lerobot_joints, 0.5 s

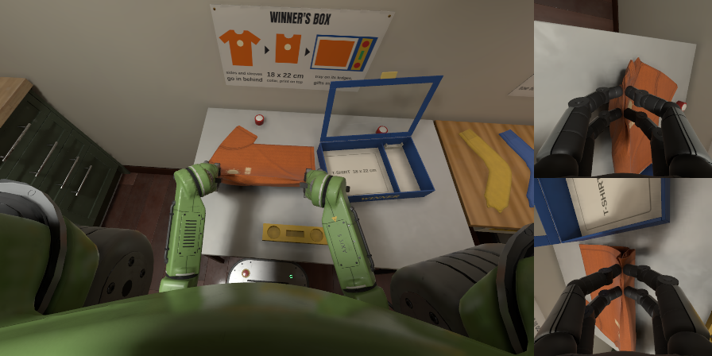R joints -18 -56 64 92 146 86 -6, 424 -128 94, 50 0 -87, -87 1 -50, 0, tips 18 -8 145, 18 8 144, -18 8 144, -18 -8 144. L joints 0 -42 39 110 147 93 -30, 426 220 93, 50 9 -86, 86 -6 50, 1, tips 19 9 145, 18 -7 145, -18 -7 145, -18 8 145. Torso joints 758. Base. Camera 93 4 784, 44 3 -90, 7 -100 0
{"right_j1.pos": -17.8, "right_j2.pos": -55.7, "right_j3.pos": 64.4, "right_j4.pos": 92.3, "right_j5.pos": 145.7, "right_j6.pos": 86.1, "right_j7.pos": -6.3, "right_grip.pos": 0, "right_thumb_x.pos": 18.4, "right_thumb_y.pos": -8.0, "right_thumb_z.pos": 144.8, "right_index_x.pos": 18.4, "right_index_y.pos": 7.5, "right_index_z.pos": 143.7, "right_middle_x.pos": -18.4, "right_middle_y.pos": 8.2, "right_middle_z.pos": 143.9, "right_ring_x.pos": -18.4, "right_ring_y.pos": -8.1, "right_ring_z.pos": 144.5, "left_j1.pos": -0.2, "left_j2.pos": -41.6, "left_j3.pos": 39.4, "left_j4.pos": 110.3, "left_j5.pos": 146.8, "left_j6.pos": 92.9, "left_j7.pos": -29.6, "left_grip.pos": 0, "left_thumb_x.pos": 18.5, "left_thumb_y.pos": 9.2, "left_thumb_z.pos": 144.8, "left_index_x.pos": 18.4, "left_index_y.pos": -7.4, "left_index_z.pos": 144.5, "left_middle_x.pos": -18.4, "left_middle_y.pos": -7.4, "left_middle_z.pos": 144.5, "left_ring_x.pos": -18.4, "left_ring_y.pos": 8.0, "left_ring_z.pos": 144.7, "t1.pos": 758.2, "forward.pos": 0.0, "left.pos": 0.0, "turn_left.pos": 0.0}

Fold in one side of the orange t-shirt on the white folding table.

{"right_j1.pos": -18.6, "right_j2.pos": -56.9, "right_j3.pos": 62.9, "right_j4.pos": 93.4, "right_j5.pos": 145.9, "right_j6.pos": 84.3, "right_j7.pos": -4.6, "right_grip.pos": 0, "right_thumb_x.pos": 18.4, "right_thumb_y.pos": 20.3, "right_thumb_z.pos": 125.7, "right_index_x.pos": 18.4, "right_index_y.pos": -30.7, "right_index_z.pos": 116.2, "right_middle_x.pos": -18.4, "right_middle_y.pos": -30.2, "right_middle_z.pos": 115.2, "right_ring_x.pos": -18.4, "right_ring_y.pos": 31.4, "right_ring_z.pos": 115.2, "left_j1.pos": -0.6, "left_j2.pos": -43.0, "left_j3.pos": 38.1, "left_j4.pos": 111.2, "left_j5.pos": 147.0, "left_j6.pos": 90.8, "left_j7.pos": -28.3, "left_grip.pos": 0, "left_thumb_x.pos": 18.5, "left_thumb_y.pos": -19.6, "left_thumb_z.pos": 125.9, "left_index_x.pos": 18.4, "left_index_y.pos": 32.2, "left_index_z.pos": 114.8, "left_middle_x.pos": -18.4, "left_middle_y.pos": 31.9, "left_middle_z.pos": 114.7, "left_ring_x.pos": -18.4, "left_ring_y.pos": -31.9, "left_ring_z.pos": 115.4, "t1.pos": 758.2, "forward.pos": 0.2, "left.pos": -0.1, "turn_left.pos": 0.0}
